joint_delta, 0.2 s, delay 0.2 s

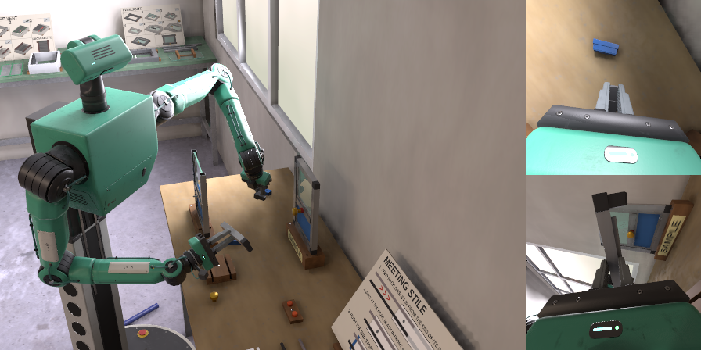R joints -18 -7 -25 106 -76 37 -34, 420 112 162, 53 79 31, 36 13 -93, 19. L joints 35 88 -76 123 45 -75 135, 331 542 64, 0 41 -91, 100 -8 -4, 14. Torso joints 776. Base. Camera 1169 -1200 1253, -37 78 -50, 91 42 -1

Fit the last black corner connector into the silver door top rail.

R500500500500500500500481 L521483536529662526372486 B500500500
